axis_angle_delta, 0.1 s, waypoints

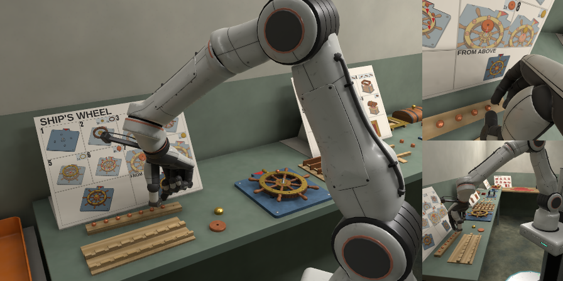R 593 -193 35, -1 13 -99, 10 -99 -14, 4, tips 24 48 155, 25 86 157, 9 61 105, -14 57 94, -30 55 85. Base. Camera 81 583 603, 39 -84 -38, -91 -42 -1

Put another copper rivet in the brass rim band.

position: -0.1 -0.1 0.0; gripper: 0.4; thumb: 0.0 -0.1 0.0; index: 0.0 0.0 0.0; middle: 0.0 0.0 0.0; ring: 0.0 0.0 -0.2; little: 0.0 0.0 0.0
base: 0.0 0.0 0.0
